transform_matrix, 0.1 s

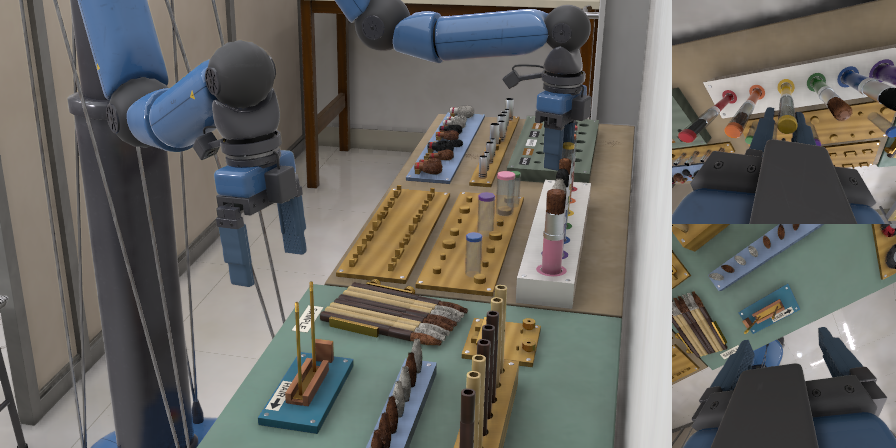R 521 -390 199, 12 0 -99, 0 -100 0, 94. L 605 304 128, 0 0 -100, -5 -100 0, 28. Base. Camera 1201 -1242 704, -52 76 -39, 83 56 -2
right matrix: 0.993 0.001 0.117 0.521 0.001 -1.000 -0.002 -0.390 0.117 0.003 -0.993 0.199; gripper: 0.094
left matrix: 0.999 -0.052 0.001 0.605 -0.052 -0.999 -0.004 0.304 0.001 0.004 -1.000 0.128; gripper: 0.028
base: 0.000 0.000 0.000

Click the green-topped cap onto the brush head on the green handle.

right matrix: 0.993 0.001 0.118 0.520 0.001 -1.000 -0.003 -0.390 0.118 0.003 -0.993 0.200
left matrix: 0.991 -0.132 -0.001 0.576 -0.132 -0.991 -0.004 0.310 0.000 0.004 -1.000 0.129; gripper: 0.032
